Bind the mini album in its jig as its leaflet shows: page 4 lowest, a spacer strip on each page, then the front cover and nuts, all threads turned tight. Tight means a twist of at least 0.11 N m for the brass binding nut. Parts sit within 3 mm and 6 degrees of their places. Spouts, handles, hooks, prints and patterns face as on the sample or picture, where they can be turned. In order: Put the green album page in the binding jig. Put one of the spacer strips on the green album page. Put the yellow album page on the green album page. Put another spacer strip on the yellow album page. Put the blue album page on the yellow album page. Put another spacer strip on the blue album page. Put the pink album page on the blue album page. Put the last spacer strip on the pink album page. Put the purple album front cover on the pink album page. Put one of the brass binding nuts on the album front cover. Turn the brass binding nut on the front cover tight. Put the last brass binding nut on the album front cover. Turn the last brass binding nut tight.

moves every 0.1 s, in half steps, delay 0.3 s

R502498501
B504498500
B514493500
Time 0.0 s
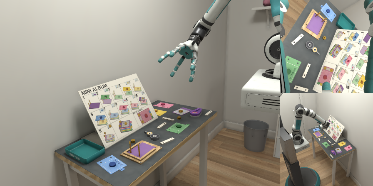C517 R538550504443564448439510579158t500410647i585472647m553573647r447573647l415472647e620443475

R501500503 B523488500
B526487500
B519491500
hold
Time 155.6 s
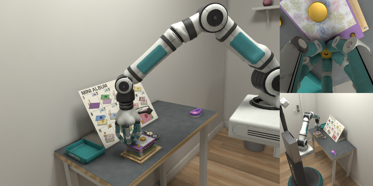C517 R479617462500600500426500433016t500484646i514494646m510513647r492514646l485496647e564498466

R502498501500604500500
R502498501500604500500
R502498501499604502500
R502498501499604502500
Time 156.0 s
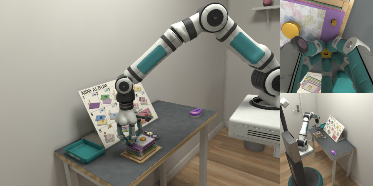C517 R479617462500600501400500504016t500484647i514495646m509513646r491513646l485495647e564499466

R502496501499604502500
R502498501500604500500
R502498501500604500500
R502498501500604500500
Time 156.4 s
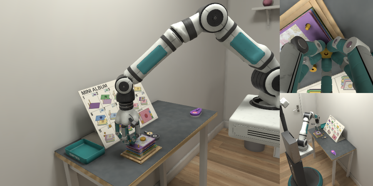C517 R479618462500600500431500573016t500484647i514495646m509513646r491513646l485495647e564498466

R504498501499604502500
R504498501499604502500
R502498501500604500500
R502498501500604500500
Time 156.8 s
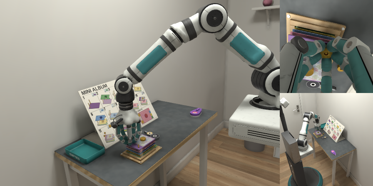C517 R479618463500600500502500600016t500484647i514495646m509513646r491513646l485495647e564499466

R502498501502604501500r505486492
R502498501501604503500
R502498501499592502500
R502498501500552500500
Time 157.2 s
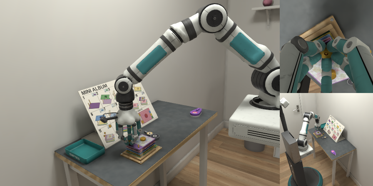C517 R479618463500600500571500570016t500484647i514495646m509513646r491513646l485495647e564499466

R502498501500516500500
hold
hold
R502498501500498500500t500507497i493503496m496493496r503491496l510503495
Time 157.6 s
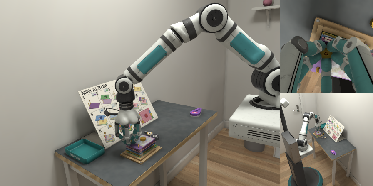C517 R479618463500600500597500525016t500484647i514495646m509513646r490513646l485495647e564499466

R502498501500494500500t500502499i498501499m499498499r501498499l502501499
R502498501500488500500t500499500i501500500m500501500r500501500l499500500
R503498499500482500500
R503498499500466500500t500499500i501500500m501500500r500500499
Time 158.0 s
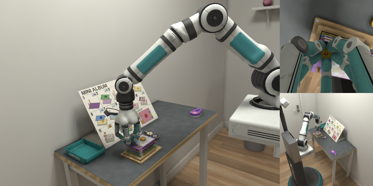C517 R479618463500600500597500526017t500484647i515495646m509513647r490514647l485495647e564499466

R502498501500448500500t500499500i501499500m501500500r499500500l499500500
R502498501500426500500t500496499i503498499m503502499r498503499l496499499
R503498499500406500500i504498499m503503499r497504499l496499499
R504498499500398500500t500497500i503499500m502502500r498503500
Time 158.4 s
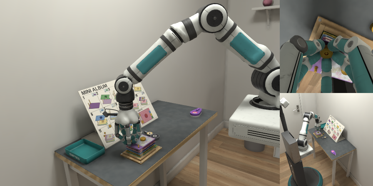C517 R479618463500600500589500545020t500482647i517495646m510515647r489515647l483494647e564499466

R504498501500396500500
R502496501500396500500r500500501
R502496501500398500500
R503498499500398500500
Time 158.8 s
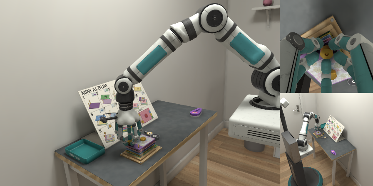C517 R479618462500600501540499591028t500478646i520493646m513518647r487518646l479493646e564499466

R504498499500396500500i501500501
R504498501500396500500
R502498501500396500500
R502498501500396500500
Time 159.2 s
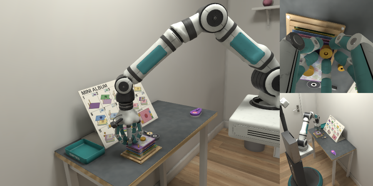C517 R479618462500600501465499594028t500478647i520493646m513518647r487518647l479493646e564498466

R502498501500396500500
R504498501500398500500
R504498501501398498500
R502496501501396498500
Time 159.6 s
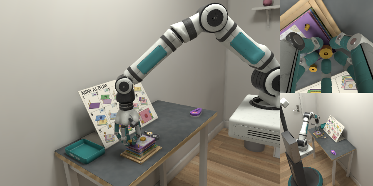C517 R479618462500600501409499542028t500478647i521493647m513518647r487518647l479493646e564498466

R503498499500396500500
R503498499500396500500
R504498501500396500500
R502498501500396500500
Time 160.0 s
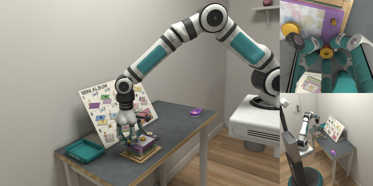C517 R479618463500600501405500467028t500478647i521493647m513518647r487518647l479493646e564498466

R502498501500396500500
R502496501500396500500
R504496501500398500500
R504498501500398500500
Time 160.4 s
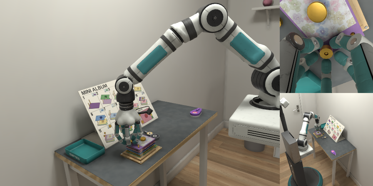C517 R479618462500600500455500411028t500478647i521493647m513518647r487518647l479493646e564499466

R502498501500396500500
R502498501500396500500
R502498501500396500500
R502498501500396500500
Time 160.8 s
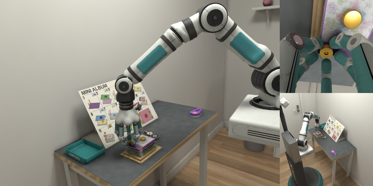C517 R479618463500600500530500405028t500478647i521493647m513518647r487518647l479493646e564499466

R502498501500398500500
R503498499500416500500
R503496499500456500500
R504496501
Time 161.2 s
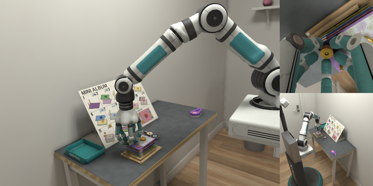C517 R479618463500600500588500453028t500478647i521493647m513518647r487518647l479493646e564499466

hold
hold
hold
Rt500502500i498501500m499498500r501499500l501500500
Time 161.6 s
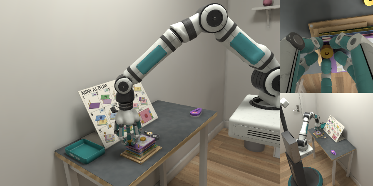C517 R479618463500600500598500480028t500478647i521493647m513518647r487518647l479493646e564499466

R502498501499504502500t500505500i494502500m497496500r503496500l504501500
R502498501499510502500t500505500m497495500r503496500
R502498501500518500500t500505500i494502499m497495500r503495500l504502500
R503498499500538500500t500505500i494502499m498497499r503495499l504502500
R503498499500558500500t500501500i499500499m499500499r501499499l505502500
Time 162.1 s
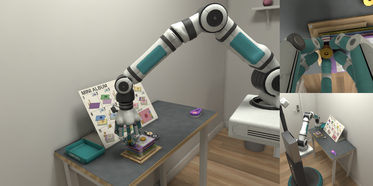C517 R479618463500600500598500478022t500481647i518494647m511515647r488516647l481493647e564498466

R503498499500578500500t500502499i496501498m496496498r502497498l502501499
R503500499500592500500t500506496i491503495m493492495r505492495l507502496
R504498499500600500500t500510494i486505492m490487492r508488493l511503493
R504498499500602500500t500511494i485506491m489487491r509487492l513504492
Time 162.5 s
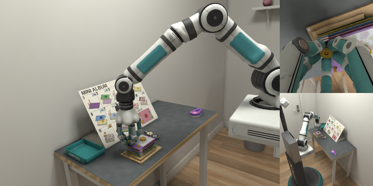C517 R479617463500600500585500447019t500483648i516495647m511514648r490514647l484495647e564499466

R502498501499600502500
R502498501499600502500i486505492l512505493
R502498501500602500500
R503498499500602500500
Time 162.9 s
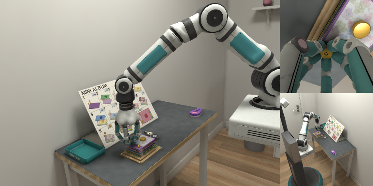C517 R479618462500600500527500404016t500484646i515495647m510512647r491513647l485494646e564498466

R503498499500600500500
R503498499500600500500
R502498501500602500500
R502498501500600500500
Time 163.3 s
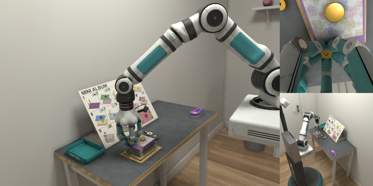C517 R479618462500600500454500411016t500485646i515495647m511512647r491513647l485495646e564498466

R502498501500592500500t500509496i488504494m490490493r507490494l510504495
R502498501499584502500t500508496i490504494m491492494r506491494l508504495
R503498499499580502500t500507496r506491495l508503495
R503498499500578500500t500508496
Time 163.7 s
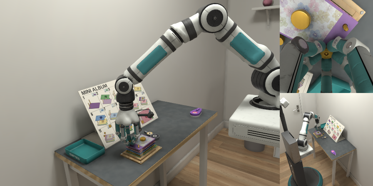C517 R479618462500600500406500466016t500484646i515495647m511512647r491513647l485495646e564499466

R502498501500578500500i491504495
R502498501500578500500
R502498501500578500500i493507496m490494495r503489494l510499495
R502498501500578500500i494509496r502487494l511497495
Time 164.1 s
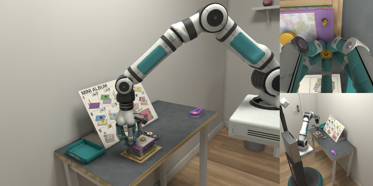C517 R479618462500600500403500524016t500484647i513494646m511512647r492514647l484496646e564499466

R502498501500578500500
R504498499500578500500r501487495l512497495
R504498499499580502500
R504498499499580502500t500509495i492510494m491492494r502485493l513499494
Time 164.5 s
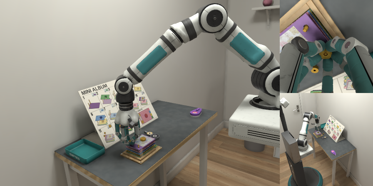C517 R479618462500600500432500573016t500484647i513493646m510512647r493515647l483497646e564499466

R504498501500578500500t500510494i490510493m490491492r503483491l515500492
R502498501500578500500i490510493m489490492r503482491
R503498499500578500500i490510493r502482491
R504498499500580500500m490491493
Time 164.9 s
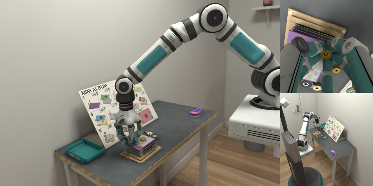C517 R479618462500600500484500599016t500485647i513494646m509512647r492515647l484495646e564499466

R503498499500580500500
R503498499499580502500
R503498499499580502500i490512493m489492493r501481491l516498492
R503498499500580500500
